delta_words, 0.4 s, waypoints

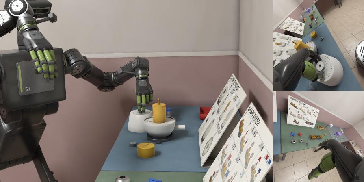R -298 210 1265, 0 100 0, 63 0 -78, 96, tips 15 -12 123, 21 106 124, 4 106 125, -13 107 122, -28 104 102. L 4 491 1829, 0 100 0, -8 0 100, 34, tips 15 -22 124, 25 -71 125, 6 -70 125, -10 -43 56, -22 -41 51. Base. Camera 586, -1 22 98, 100 4 0

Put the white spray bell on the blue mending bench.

R right 0 L up 5 open 11t500504500i499492500m500494500r501504508l501502507 B500500500
